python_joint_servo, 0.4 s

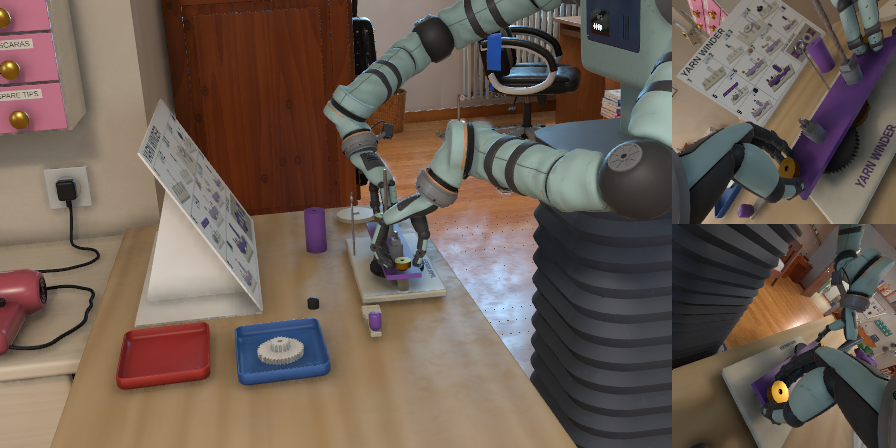R joints 55 44 -69 82 123 -68 -54, 436 -119 61, 0 -1 -100, -27 96 -1, 29, tips 13 18 104, 20 60 106, 5 59 105. L joints 37 38 -58 109 41 -83 81, 440 96 61, 0 1 -100, -97 26 0, 28, tips 13 -19 104, 20 -61 106, 5 -59 105. Torso joints 311. Base. Camera 646 1211 529, -9 -94 -34, -99 11 -6
right.servo_j([0.959, 0.774, -1.199, 1.433, 2.142, -1.190, -0.939])
right.gripper.move(0.029)
right.move_thumb(0.013, 0.018, 0.104)
right.move_index(0.020, 0.060, 0.106)
right.move_middle(0.005, 0.059, 0.105)
left.servo_j([0.645, 0.665, -1.017, 1.897, 0.710, -1.440, 1.413])
left.gripper.move(0.028)
left.move_thumb(0.013, -0.019, 0.104)
left.move_index(0.020, -0.061, 0.106)
left.move_middle(0.005, -0.059, 0.105)
torso.move(0.311)
base.move(0.000, 0.000, 0.000)

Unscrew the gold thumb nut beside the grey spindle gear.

right.servo_j([0.839, 0.911, -1.202, 1.796, 1.240, -0.794, 0.281])
right.gripper.move(0.031)
right.move_index(0.020, 0.061, 0.106)
right.move_middle(0.005, 0.060, 0.105)
left.servo_j([0.920, 0.867, -1.276, 1.742, 1.319, -0.753, 0.183])
left.gripper.move(0.030)
left.move_thumb(0.013, -0.018, 0.104)
left.move_index(0.020, -0.062, 0.106)
left.move_middle(0.006, -0.061, 0.105)
torso.move(0.310)
